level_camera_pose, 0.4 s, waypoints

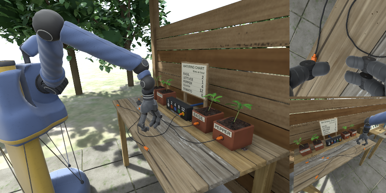R 2 436 806, 0 100 1, 68 -1 73, 26, tips 0 -25 159, 15 23 160, -15 23 160. Base. Camera 524, -2 29 96, 100 7 0
R500609452500600501568499573026t500500500i500500500m500500500 B500500500

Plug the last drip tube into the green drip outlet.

R491616437499600501586500551027
